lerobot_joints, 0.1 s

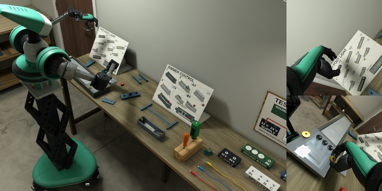R joints 55 36 -74 81 96 -62 -66, 444 -66 948, 0 -1 -100, -14 99 -1, 17, tips 14 31 124, 23 64 125, 6 62 125, -9 40 59, -21 40 54. L joints 52 54 -32 98 55 -63 6, 603 283 1248, 35 2 -94, -88 34 -32, 40, tips 15 -19 124, 23 -74 125, 6 -74 126, -10 -40 66, -22 -39 60. Torso joints 427. Base. Camera -537 -1594 2232, 53 58 -62, 74 -67 2
{"right_j1.pos": 54.8, "right_j2.pos": 35.6, "right_j3.pos": -73.7, "right_j4.pos": 80.9, "right_j5.pos": 96.4, "right_j6.pos": -61.8, "right_j7.pos": -65.8, "right_grip.pos": 18, "right_thumb_x.pos": 14.0, "right_thumb_y.pos": 30.8, "right_thumb_z.pos": 123.9, "right_index_x.pos": 23.3, "right_index_y.pos": 64.0, "right_index_z.pos": 124.7, "right_middle_x.pos": 5.7, "right_middle_y.pos": 62.1, "right_middle_z.pos": 125.0, "right_ring_x.pos": -9.5, "right_ring_y.pos": 40.3, "right_ring_z.pos": 58.8, "right_little_x.pos": -21.1, "right_little_y.pos": 40.3, "right_little_z.pos": 53.5, "left_j1.pos": 52.4, "left_j2.pos": 53.6, "left_j3.pos": -32.2, "left_j4.pos": 98.4, "left_j5.pos": 55.3, "left_j6.pos": -62.5, "left_j7.pos": 6.2, "left_grip.pos": 42, "left_thumb_x.pos": 15.2, "left_thumb_y.pos": -19.3, "left_thumb_z.pos": 124.3, "left_index_x.pos": 23.5, "left_index_y.pos": -74.4, "left_index_z.pos": 125.5, "left_middle_x.pos": 6.2, "left_middle_y.pos": -74.3, "left_middle_z.pos": 125.7, "left_ring_x.pos": -9.6, "left_ring_y.pos": -40.3, "left_ring_z.pos": 65.9, "left_little_x.pos": -21.6, "left_little_y.pos": -39.2, "left_little_z.pos": 59.6, "t1.pos": 427.4, "forward.pos": 0.0, "left.pos": 0.0, "turn_left.pos": 0.0}

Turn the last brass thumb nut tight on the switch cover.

{"right_j1.pos": 52.2, "right_j2.pos": 42.2, "right_j3.pos": -74.8, "right_j4.pos": 92.7, "right_j5.pos": 82.9, "right_j6.pos": -48.2, "right_j7.pos": -36.1, "right_grip.pos": 3, "right_thumb_x.pos": 16.2, "right_thumb_y.pos": 43.1, "right_thumb_z.pos": 120.3, "right_index_x.pos": 22.4, "right_index_y.pos": 58.6, "right_index_z.pos": 123.2, "right_middle_x.pos": 6.4, "right_middle_y.pos": 55.7, "right_middle_z.pos": 123.0, "right_ring_x.pos": -10.5, "right_ring_y.pos": 41.3, "right_ring_z.pos": 56.8, "right_little_x.pos": -21.2, "right_little_y.pos": 41.3, "right_little_z.pos": 51.5, "left_j1.pos": 52.5, "left_j2.pos": 53.7, "left_j3.pos": -32.1, "left_j4.pos": 98.5, "left_j5.pos": 55.3, "left_j6.pos": -62.5, "left_j7.pos": 6.3, "left_grip.pos": 42, "left_thumb_x.pos": 15.3, "left_thumb_y.pos": -19.4, "left_thumb_z.pos": 124.3, "left_index_x.pos": 23.6, "left_index_y.pos": -74.5, "left_index_z.pos": 125.7, "left_middle_x.pos": 6.2, "left_middle_y.pos": -74.4, "left_middle_z.pos": 125.7, "left_ring_x.pos": -9.6, "left_ring_y.pos": -40.4, "left_ring_z.pos": 65.9, "left_little_x.pos": -20.7, "left_little_y.pos": -39.5, "left_little_z.pos": 59.5, "t1.pos": 427.6, "forward.pos": 0.0, "left.pos": -0.1, "turn_left.pos": 0.0}
